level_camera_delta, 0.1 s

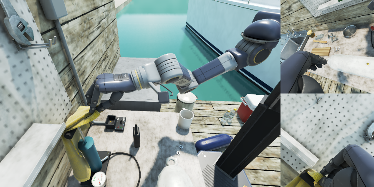R -134 281 282, -61 78 -13, -77 -62 -16, 0, tips 16 38 124, 22 53 126, 3 49 125, -12 47 122, -28 49 109. L 312 168 169, 0 100 0, 75 0 66, 96, tips 15 12 123, 21 -106 124, 4 -106 125, -13 -107 122, -28 -104 102. Camera 1575, -1 63 78, 100 1 0

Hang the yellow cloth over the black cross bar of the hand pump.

R529525499501500496500t506547468i494466481m502486491r500500500l500501500 L500500500500500500500
